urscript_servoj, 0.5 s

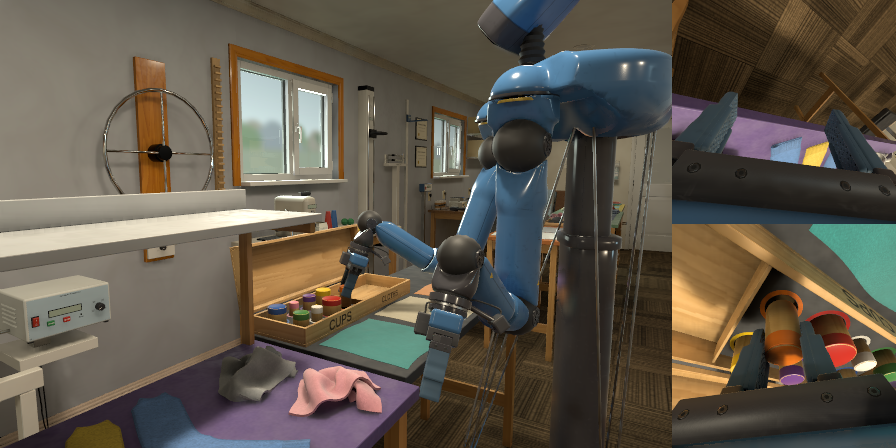R joints -18 11 112 2 -103 -5, 525 -65 79, 32 14 -94, -40 92 0, 35. L joints 62 -6 134 0 -103 -62, 252 539 94, 20 37 -91, -4 93 37, 94. Torso joints 631. Base. Camera 236 1239 441, 23 -97 -12, -97 -23 -1
servoj([-0.3089, 0.1946, 1.9529, 0.0362, -1.7963, -0.0883]) # right
rq_move(160) # right
servoj([1.0840, -0.1043, 2.3378, 0.0013, -1.7981, -1.0853]) # left
rq_move(0) # left
set_torso([0.631])
set_base([0.000, 0.000, 0.0000])

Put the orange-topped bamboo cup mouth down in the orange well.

servoj([-0.3091, 0.1779, 1.9298, 0.0358, -1.7561, -0.0897]) # right
rq_move(181) # right
